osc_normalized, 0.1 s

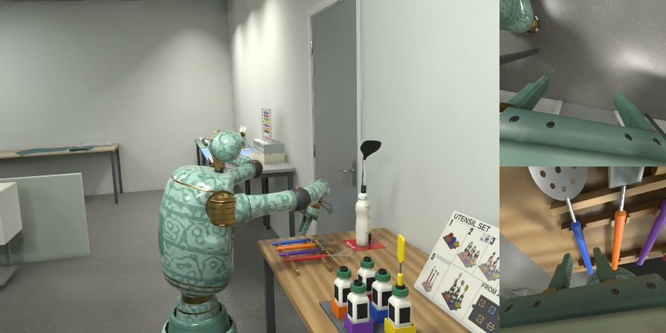R 491 78 873, -41 0 -91, 0 -100 0, 36. L 196 677 964, 0 0 -100, 0 100 0, 110. Base. Camera -64 -1811 1502, 17 97 -16, 98 -18 -5

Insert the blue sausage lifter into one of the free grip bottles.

[0.009, 0.001, -0.056, 0.000, 0.000, 0.000, 0.35, 0.000, 0.000, 0.000, 0.000, 0.000, 0.000, -1.00, 0.000, 0.000, 0.000]
